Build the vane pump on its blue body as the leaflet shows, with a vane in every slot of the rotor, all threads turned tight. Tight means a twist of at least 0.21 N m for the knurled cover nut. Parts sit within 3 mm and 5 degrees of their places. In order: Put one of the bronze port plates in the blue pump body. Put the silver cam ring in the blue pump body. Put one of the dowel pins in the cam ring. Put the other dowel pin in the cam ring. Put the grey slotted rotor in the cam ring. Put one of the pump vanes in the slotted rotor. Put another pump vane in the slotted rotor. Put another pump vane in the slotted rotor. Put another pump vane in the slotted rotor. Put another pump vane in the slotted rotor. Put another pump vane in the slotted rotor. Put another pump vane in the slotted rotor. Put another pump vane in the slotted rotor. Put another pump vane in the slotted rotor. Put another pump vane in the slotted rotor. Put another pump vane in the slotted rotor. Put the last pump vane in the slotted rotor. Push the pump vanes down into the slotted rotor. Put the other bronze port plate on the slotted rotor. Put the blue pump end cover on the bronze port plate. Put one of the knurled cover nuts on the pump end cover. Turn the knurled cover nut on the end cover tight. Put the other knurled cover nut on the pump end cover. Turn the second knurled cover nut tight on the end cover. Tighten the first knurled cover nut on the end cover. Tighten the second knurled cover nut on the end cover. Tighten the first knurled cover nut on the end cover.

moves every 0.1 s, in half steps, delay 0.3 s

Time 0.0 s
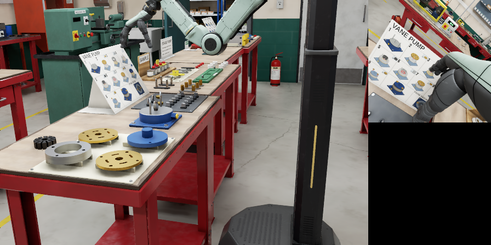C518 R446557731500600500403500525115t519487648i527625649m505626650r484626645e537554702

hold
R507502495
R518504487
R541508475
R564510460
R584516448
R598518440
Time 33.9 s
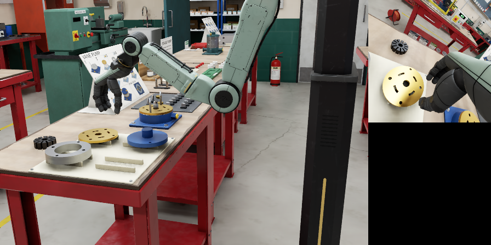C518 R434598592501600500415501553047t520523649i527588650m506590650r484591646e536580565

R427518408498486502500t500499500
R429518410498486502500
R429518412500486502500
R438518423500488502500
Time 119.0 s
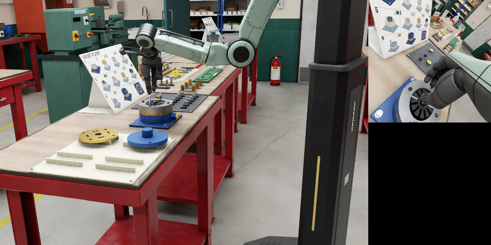C518 R469591651500600504507496600026t520533649i530578650m508578650r487549577e555553611

R562530587502512498500
R560542585502512500500
R559550583502512500500
R559554581502510500500
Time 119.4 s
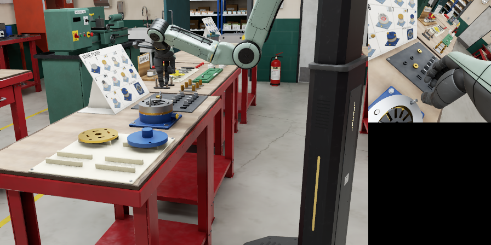C518 R482590669501600504515496599026t519534649i530579650m508578650r487548579e562555616

R553556574502510502500
R550556567502510500500
R538550551502506500500
R524540536502504500500
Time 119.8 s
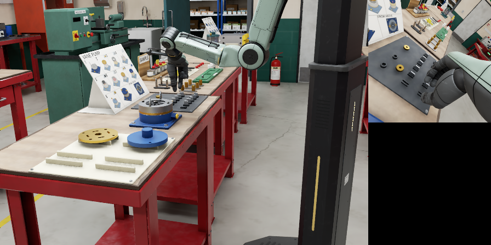C518 R494599685502600504522496597026t519534649i530579650m508578650r487548580e569556619

R513530520
R504518507
hold
hold
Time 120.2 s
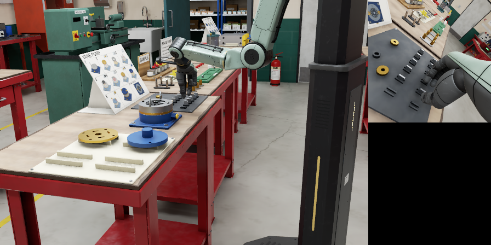C518 R504611700502600504528496596026t519534649i530579650m508579650r487548580e571557621

hold
R500504500t500504500i500497500m500496500
R500506500t500506500i500496500m500495500
R500510500i500496500m500495500
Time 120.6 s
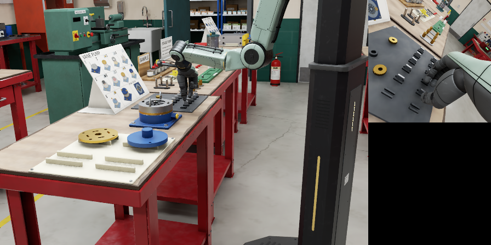C518 R505613701502600504529495596026t519534649i530579650m508579650r487548580e571557621

R500516500502500502500t500505500i500496500m500495500
R498518500t500505500i500496500m500495500
R500516498t500505500i500496500m500495500
R500512500t500505500i500496500m500494500
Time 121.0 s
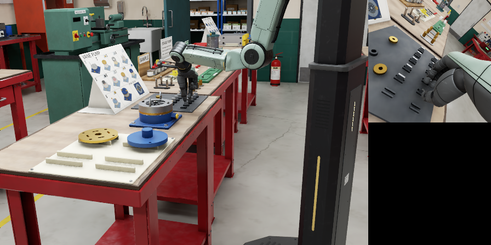C518 R505615701502600505529495596017t520539649i530575650m508574650r487548580e571557621

R500508500t500505500i500495500m500494500
Rt500505500i500495500m500494500
Rt500500499i500495500m500500499
Rt500500499i500495500
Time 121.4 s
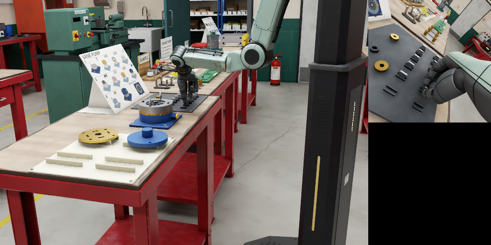C518 R504618701501600506529494596005t520544649i530570650m508568650r487548580e572557621

Rt500507498i500499499m500495498
Rt501512497i499498498m500493498r500500498
Rt501516495i499497498m499491497r500500496
Rt501515495i499494498
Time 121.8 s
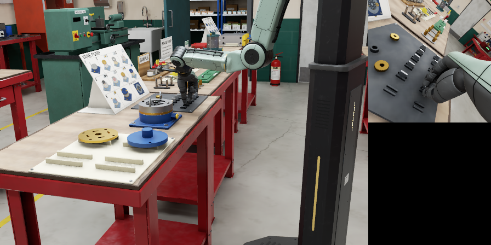C518 R504619701501600506529494596002t520544649i531565650m508566650r487548580e572557621

R500498500r500500496
R500494500r500500497
R497486497r500500497
R496478491500498500500r500501497
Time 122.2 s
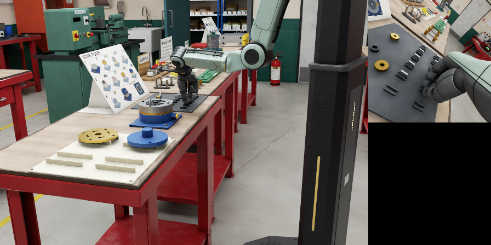C518 R504619701501600506529494596000t519547649i531566650m508565651r487548576e572557621

R489466476500490500500
R480456455500480500500r500501497
R469446433500472500500t501511497i499496499m500494498r500501497
R459440419500464500500t501512496i499495498m500494497r500501497
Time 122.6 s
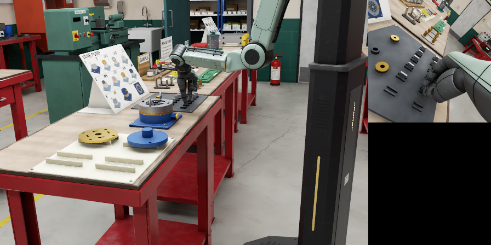C518 R504616700501600506528494596000t519547649i531566650m508564650r487549572e572557621

R455438410500460498500t501513496i498494498m500493497r500501498
R454440404498458498500t501514495i498493497r500502499
R452444402498458500500
R452452404498458500500
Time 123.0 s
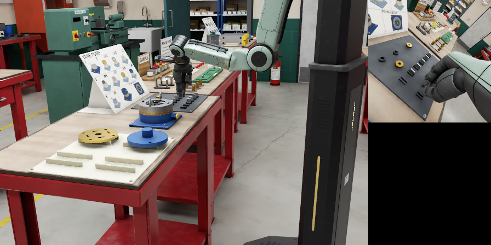C518 R497604686500600507508493599000t520547649i531566650m508564651r487550569e577558615

R455474408498458500500
R459496415498462500500
R467518434498470500500
R476532456498480500500
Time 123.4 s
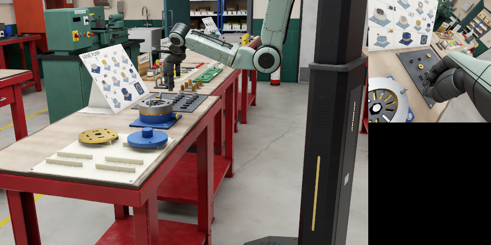C518 R488593668499600507480493598000t520547649i531566650m509564651r487552568e580559612

R487530478498490500500
R496520493498496500500
R500510498t501512496i499494498
Rt501510497i499495498m499495497
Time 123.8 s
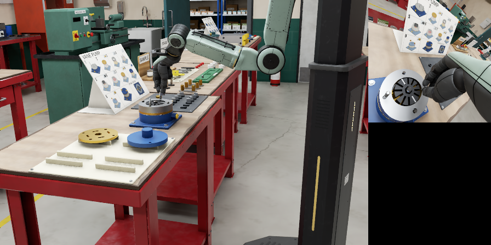C518 R480594650498600506455494589000t520547649i531566650m509564651r487552568e582559610

R500500500
hold
Rt501511497
R500502500500496500500
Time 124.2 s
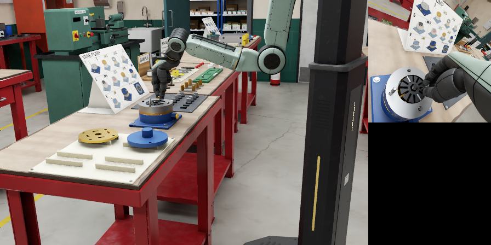C518 R479597649497600505453494588000t520547649i531566650m509564651r487552568e582559610

R502504500502490500500
R502506500502484502500
R502508498502482502500
R502510498500484502500
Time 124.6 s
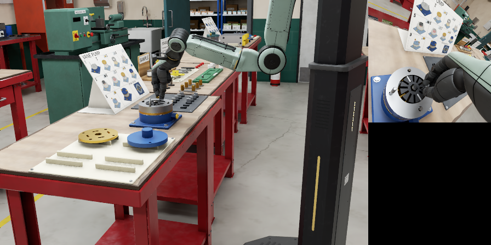C518 R479597649497600505452494588000t520547649i531566650m509564650r487552568e583559610

R502512500500488502500
R502510500
R500506500
hold
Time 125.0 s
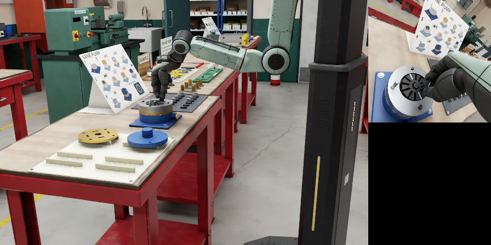C518 R480599649496600506442493581000t520547649i531567650m509564650r487552568e587560609

hold
hold
R500504500t500505498i499497499m500497499
R500508500t500501500i500499500m500499500
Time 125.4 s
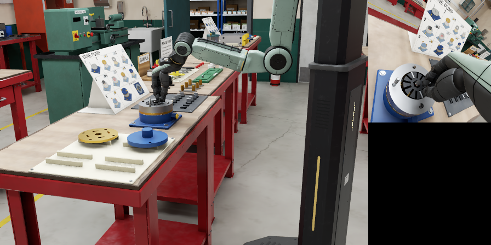C518 R480601649495600506440492580000t520547649i531567650m509564650r487552568e588560609

R500506500t500499500i500501500m500501500
hold
Rt500499500i500501500m500501500
R500500500t500499500i500501500m500501500
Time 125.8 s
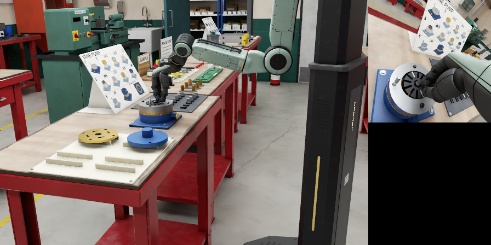C518 R480602649495600506440492580001t520546649i531567650m509565651r487552568e588560609

R500492500t500494500i500505500m500506500r500500501
R500482500t500490499i500508500m500510499r500498505
R500470500t500490499i500511500m500511499r500499506
R500462502r500499506
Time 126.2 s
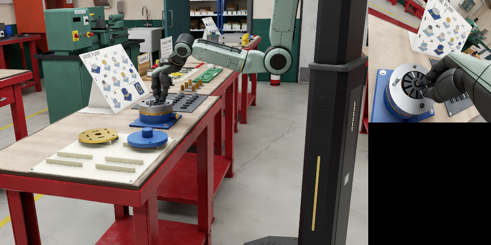C518 R480601649495600506440492580004t520544649i531569650m509566651r487552568e588560609

R500456510500504500500i500503500m499504500r500499506
R503454522500510498500r500498505
R506462544500522498500i500499500r500498504
R507476568500532500500
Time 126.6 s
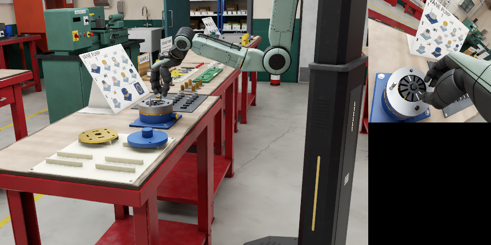C518 R480595649495600506440492580025t520535648i531579650m509577650r487551574e587560609

R509496588500542500500
R512516602500548498500
R513534606498550498500
R511546606500550500500
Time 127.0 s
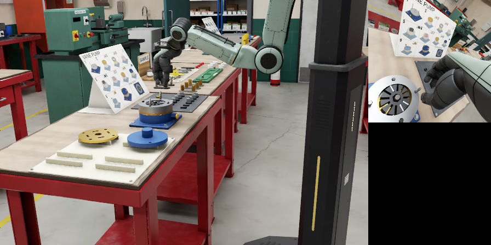C518 R481587661496600506457493590026t520534648i531579650m508579650r487548579e581559611

R511552604502548500500
R512556600500548500500
R512558592500544500500
R509556578502536500500
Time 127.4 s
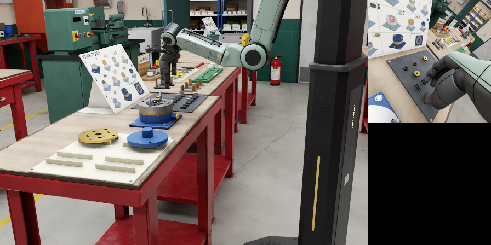C518 R484595684499600505493494600026t520534648i531579650m508579650r487548579e570557617

R506548556502526500500
R505542534502516500500
R503530516502508500500
R501518504
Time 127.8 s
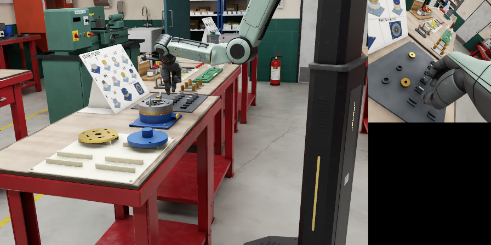C518 R486608703501600505523495597026t520534648i531579650m508579650r487548580e558552627

hold
hold
hold
R500504498t500501500i500498500m500498500
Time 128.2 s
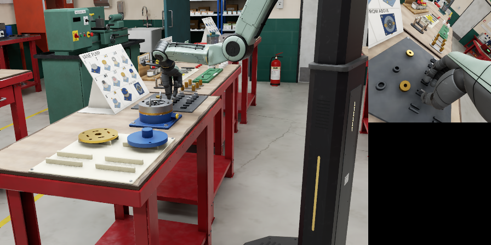C518 R486613706502600505529495596026t520534648i531579650m508579650r487548580e555550630

R500508498t500504500i500495500m500495500
R500512500i500495500
R500516500t500503500i500495500m500495500
R500518500498500500500t499503500i500495500m500495500
R500516500t499503500i500495500m500495500
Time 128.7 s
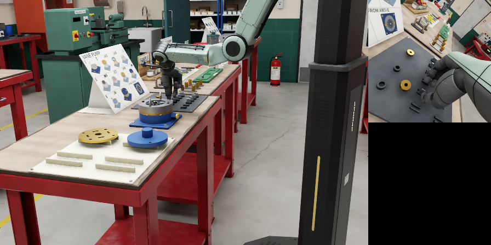C518 R486614706502600505529494596023t520535648i531577650m508577650r487548580e555550630

R500512500t500503500i500494500m500495500
R502508500t500503500i500494500m500495500
R500504500t500504501i500494500m500495500
Ri500495500m500495500
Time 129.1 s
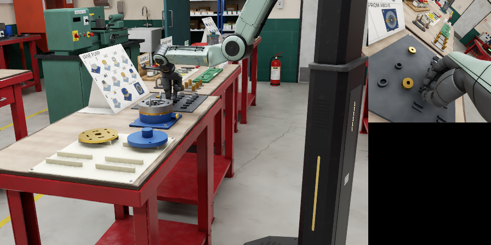C518 R486618706502600505529495596012t519539648i531570650m508570650r487548580e554550630

Rt500505500m500496500
Rt500502499m500499499
Rt501506498i499496498m500498498r500500499
Rt501511496i498494497m500495497r500500497
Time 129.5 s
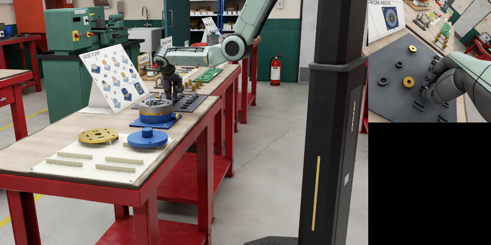C518 R486619706501600505529495596003t519543649i531564651m508565650r487548580e554550630

Rt501514496i498493497m500494497r500500496
Rt501513496
R500498498t501512496m499494497r500500497
R500496498r500500497
R500490498r500500497
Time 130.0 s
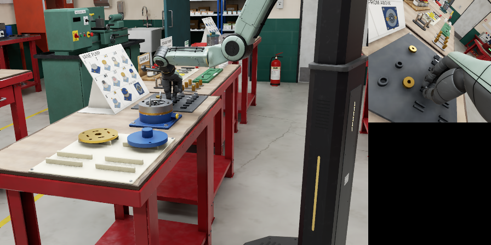C518 R486619706502600505529495596000t519545648i531563650m508564650r487548578e554550630

R499482496r500501497
R497470486500496500500r500501497
R492460471500490500500
R484448448500484500500r500501497
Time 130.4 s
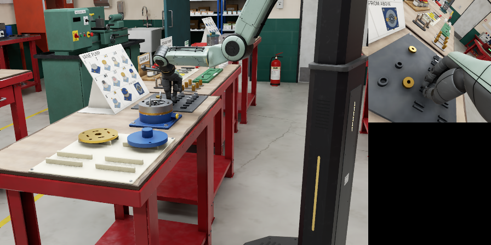C518 R486618706501600505529495596000t519545648i532563650m508564650r487548573e555550630

R478440427500476500500
R472436412500468500500
R468434403498466500500i498492497r500502499
R467434397498464500500
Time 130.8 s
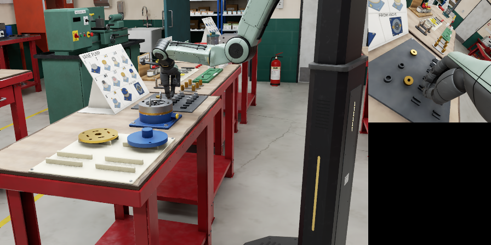C518 R484609699501600505522495598000t519545648i532563650m508564650r487550570e558552626

R467438397498464498500
R467452397498464498500
R464470393498462500500
R464494395498462500500
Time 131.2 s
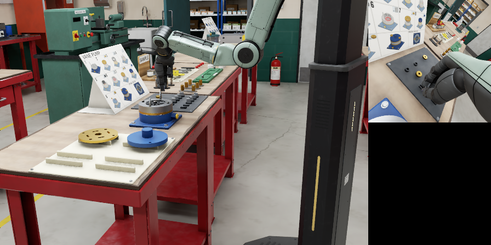C518 R478595678499600505496495600000t519545648i532563650m508564650r487552568e564555618

R469516405498466500500
R475534424498474500500
R482542449498482498500
R490536472498488500500
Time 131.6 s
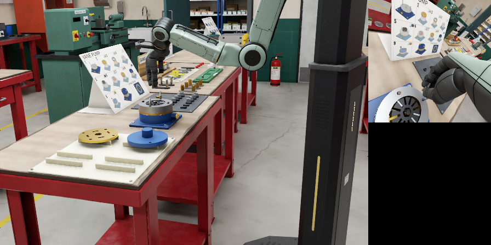C518 R470588655498600505469495595000t519545648i532563650m508564650r487552568e567556612

R495526489
R500514498
hold
hold
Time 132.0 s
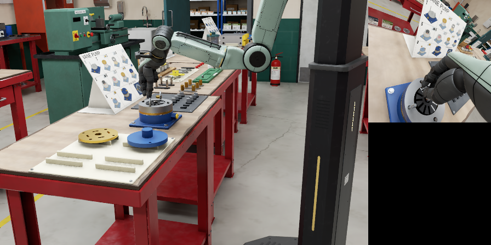C518 R467595643498600504455496589000t519545648i532563650m508564650r487552568e569557610

Rt502511496
hold
R500502500
R500506500
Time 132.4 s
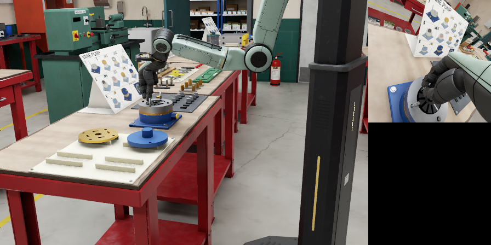C518 R466597642498600504454496589000t519545648i532563650m508564650r487552568e570557610

R500510500500500498500
R500514500
R500514500
R500512500
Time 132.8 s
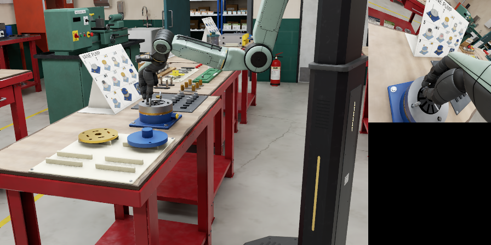C518 R466598642498600503454496589000t519545648i532563650m508564649r487552568e570557610

hold
hold
hold
R500504500t501506499i499496499m500497499
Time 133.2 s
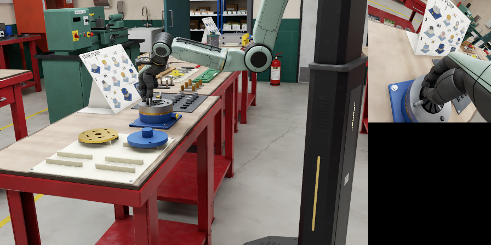C518 R466601642499600503454496589000t519545648i532563650m508564649r487552568e570557610

R500508500t501500500i500499500m500499500
R502506500t500499500i500501500m500501500
hold
R500502500t500499500i500501500m500501500
R500500500i500501500m500501500
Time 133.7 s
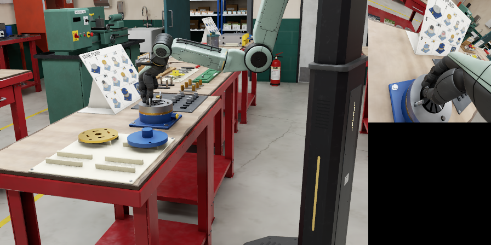C518 R466602642498600503454496589001t519544649i532563650m508564650r487552568e570557610

R500492500t500495500i500506500m500506500r500500501
R500480502t500490500i500513500m500510500r500498505
R500466502t500489500i499513500m500512500r500497508
R504460507500502500500t500493500r500497508
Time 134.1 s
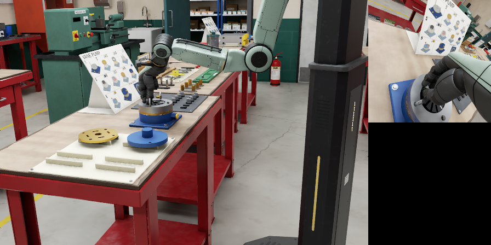C518 R467602642498600503454496589003t519543648i532565650m508566650r487552568e570557610

R513458524500508500500t500498500r500499506
R526462543500514500500t500501500r500500504
R541476567500522500500
R554490588502530498500
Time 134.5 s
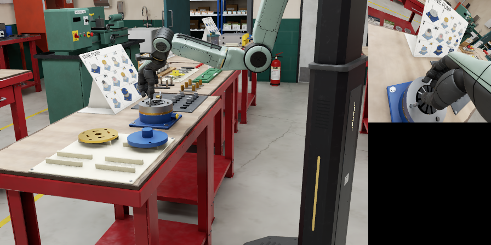C518 R467595643498600503455496589027t519532648i531578650m508578650r487549575e569557610

R561504599502532498500t500501500r500500501
R562518603502534500500
R562532603502534500500
R561540601502534500500
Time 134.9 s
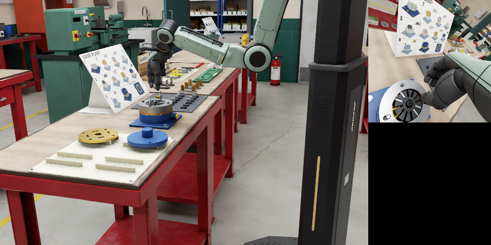C518 R475590657499600504470496595027t519533648i531579650m508579650r487549579e571557612

R561546601502534500500
R561548599502532500500
R559550598504532499500
R556550594504532499500
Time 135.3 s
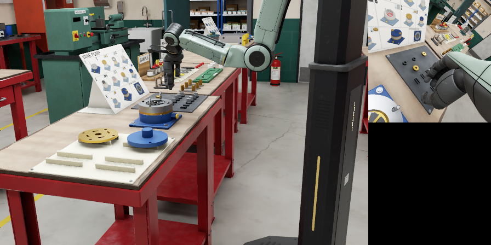C518 R489596680500600504495496600026t519534648i531579650m508579650r487549580e573558616

R548546577502526500500
R536538560502520500500
R522528534502512500500
R510518516
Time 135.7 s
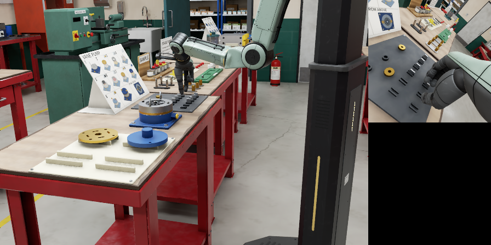C518 R502607701501600504520496598026t519534648i531579650m508579650r487549580e572557622

R501508506502502500500
hold
hold
hold
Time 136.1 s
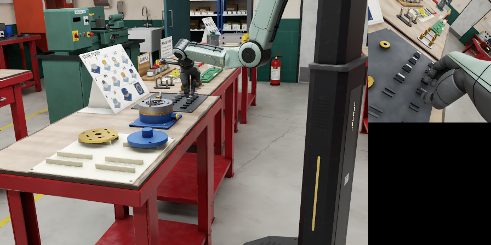C518 R507613710501600504529496596026t519534648i531579650m508579650r487549580e570556625

R500504500t500503500i500495500m500496500
R500508500t500504500i500494500m500495500
R500512500t500504500i500493499m500495500
R500514500t500504500i500493499m500495500
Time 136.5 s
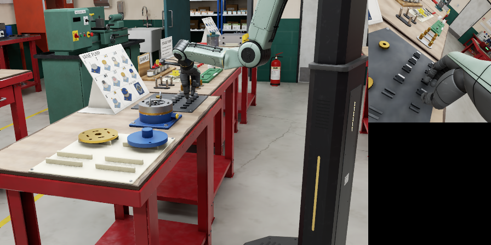C518 R507613710502600504530495595026t519534648i531579650m508579650r487549580e570556625

R500516498t500503500i500494500m500495500
R500516498502500500500t500503500m500495500
R500514500t500504500i500495500m500495500
R500508500t500504500i500494500m500495500
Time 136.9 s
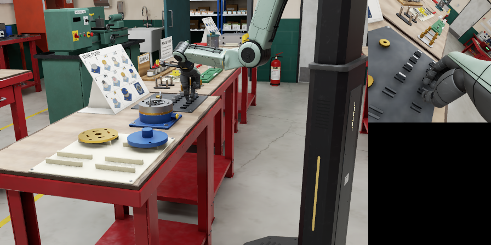C518 R508616710502600505530495595015t520538648i531571650m508573650r487549580e570556625

R500502500t500504500m500495500
Rt500504500i499499499m500495499
Rt500502499i499497499m500499499
Rt501506498i498495498m500498498r500500498
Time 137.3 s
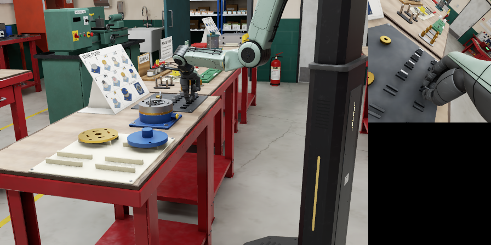C518 R507619710502600505530494595006t520542648i531566650m508567650r487549580e570556625

Rt501510497i498493498m500496498r500500496
Rt501507498i499494498m500496498
Rr500500496
R500498500r500500497
